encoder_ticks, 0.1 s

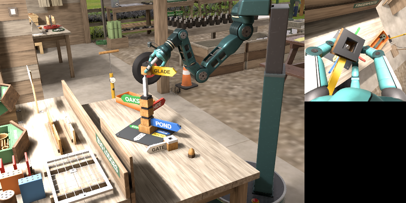R joints -38 43 118 8 -107 124, 532 289 407, 65 -6 -76, -8 -100 0, 45, tips 0 -60 155, 14 8 154, -14 8 154. Torso joints 636. Base. Camera -89 1878 892, 34 -86 -38, -94 -35 -5
1614,2540,3393,2137,826,3457,45,0,-60,155,14,8,154,-14,8,154,636,0,0,2048

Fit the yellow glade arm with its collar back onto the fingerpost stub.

1635,2556,3358,2098,849,3467,30,0,-27,151,-3,-1,144,2,-1,145,636,0,0,2048
